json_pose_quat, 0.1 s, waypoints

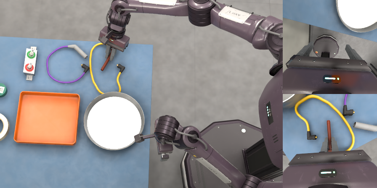R 591 -437 16, 24 35 -91, 83 -56 0, 10. L 442 -41 107, 0 0 -100, 0 -100 0, 110. Camera 612 253 1563, -8 -31 -95, -99 12 4
{"right": {"position": [0.591, -0.437, 0.016], "rotation": [0.101, -0.864, -0.456, -0.189], "gripper": 0.010}, "left": {"position": [0.442, -0.041, 0.107], "rotation": [0.001, -1.000, 0.000, 0.001], "gripper": 0.110}}

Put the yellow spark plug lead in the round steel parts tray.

{"right": {"rotation": [0.104, -0.860, -0.460, -0.193], "gripper": 0.000}, "left": {"position": [0.442, -0.040, 0.107], "rotation": [0.000, -1.000, 0.000, 0.001]}}
